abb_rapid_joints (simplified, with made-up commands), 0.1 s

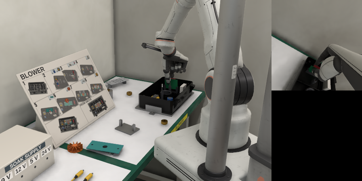R joints 16 30 105 -78 34 98, 676 -265 76, 11 -5 -99, 45 -89 9, 0, tips 22 51 176, 23 80 178, 9 64 89, -15 61 80, -31 59 72. Torso joints 505. Camera -547 705 632, 79 -49 -37, -53 -85 0
MoveAbsJ [15.7,29.7,105.1,-78.3,33.6,98.4], v10, fine, tool0;
g_MoveTo 0.2;
Set_thumb [21.6,50.5,175.6];
Set_index [23.2,79.8,177.8];
Set_middle [9.3,64.4,89.2];
Set_ring [-14.6,60.8,79.5];
Set_little [-31.2,59.2,72.2];
Set_torso [505.3];

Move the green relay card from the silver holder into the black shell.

MoveAbsJ [15.1,30.7,104.4,-79.1,35.5,97.4], v40, fine, tool0;
g_MoveTo 0.0;
Set_thumb [22.7,65.4,170.8];
Set_index [25.4,65.0,172.6];
Set_middle [9.2,63.8,89.3];
Set_ring [-14.6,60.6,79.5];
Set_little [-30.3,58.8,72.7];
